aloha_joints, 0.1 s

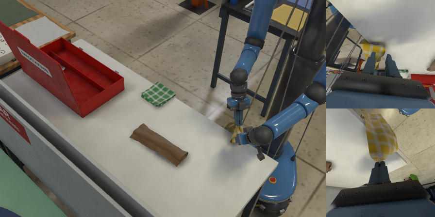R joints -19 -9 110 15 -80 -37, 417 -40 111, 25 36 -90, -83 56 -1, 4. L joints -11 20 67 33 -101 -111, 472 19 88, -33 -48 -81, 83 -56 0, 30. Torso joints 827. Base. Camera 1457 400 1305, -52 -46 -72, -68 74 3
[-0.190, 0.345, 1.174, 0.577, -1.759, -1.931, 0.32, -0.329, -0.165, 1.927, 0.264, -1.390, -0.642, 0.04, 0.827, 0.000, 0.000, 0.000]

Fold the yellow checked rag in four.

[-0.203, 0.336, 1.179, 0.579, -1.747, -1.923, 0.32, -0.329, -0.165, 1.927, 0.265, -1.391, -0.643, 0.06, 0.827, 0.000, 0.000, 0.000]
